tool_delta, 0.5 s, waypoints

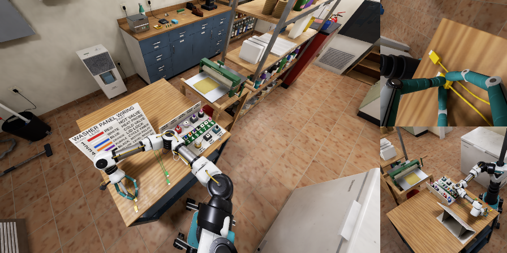R -332 881 84, 45 70 -55, -44 71 55, 5, tips 0 -2 197, 11 3 199, -12 5 199. Base. Head -71 56. Camera 902, 0 83 56, 100 0 0

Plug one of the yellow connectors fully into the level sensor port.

R429438402497508484499t500510496i481492492m519491492 B500500500
